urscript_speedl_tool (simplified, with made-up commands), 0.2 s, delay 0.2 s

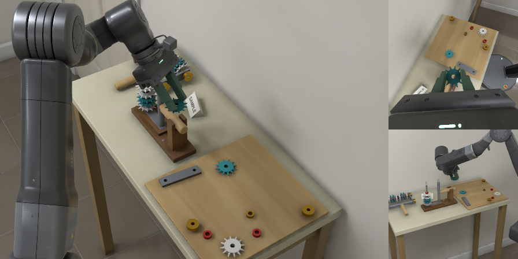R -45 906 1033, 47 84 -28, -50 0 -87, 34. Camera 1102, 0 70 72, 100 0 0

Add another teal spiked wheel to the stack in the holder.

speedl(in_tool([-0.092, -0.127, -0.167, 0.24, -0.01, -0.30]), a=5)
rq_move(252)
